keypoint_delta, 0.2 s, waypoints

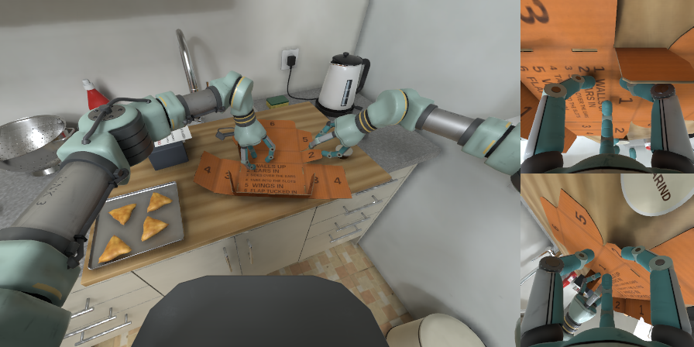R 190 436 534, -54 77 35, -15 32 -93, 46, tips 0 -30 147, 29 15 147, -26 15 147. L -9 474 505, 21 98 -1, -45 11 89, 43, tips 0 29 146, 25 -14 146, -26 -15 147. Base. Head 0 47. Camera 526, 0 73 68, 100 0 0

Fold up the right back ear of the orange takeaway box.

R488491504499504490502499501t500500500i487501498m500500500 L499513501498501508506497490t500509502i506499502m500500499 B500500500 E499500
